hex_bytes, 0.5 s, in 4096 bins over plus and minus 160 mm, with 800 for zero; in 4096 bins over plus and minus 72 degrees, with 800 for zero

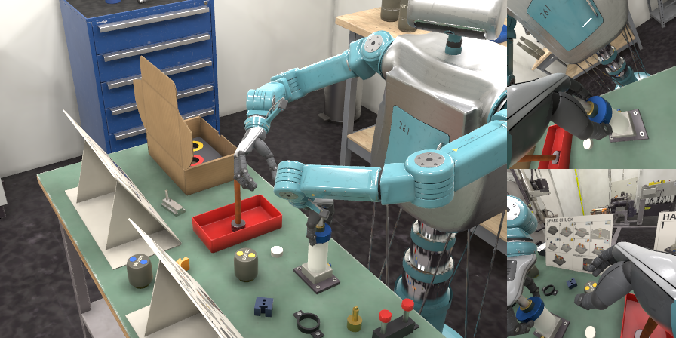R 15 821 1266, 43 65 -63, -83 0 -56, 50, tips 15 14 124, 21 79 125, 4 79 125. L 144 906 1169, 0 100 0, -58 0 -81, 53, tips 22 -13 125, 18 -82 125, 3 -79 125. Base. Camera 1049, -1 53 85, 100 1 0

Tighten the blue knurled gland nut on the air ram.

8008008008008008007A780080080080080080080080080080080080080080080046E7BE86C8018197A3801807770803800800800
